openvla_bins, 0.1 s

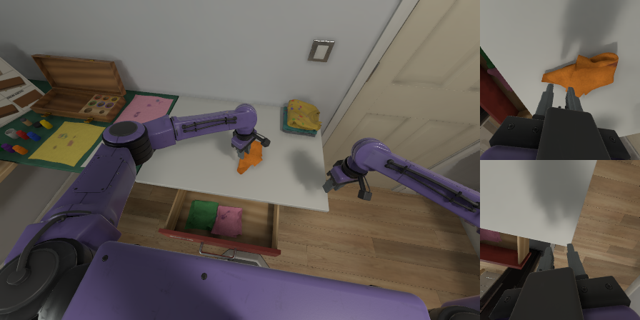R 335 100 653, -8 56 83, 97 -15 19, 28. L 16 -29 758, 0 53 85, 67 -63 40, 27. Base. Head 9 57. Camera 1520, 0 -54 -84

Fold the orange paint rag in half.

126 124 131 129 129 127 77 127 134 126 128 121 116 73 128 128 128 128 128
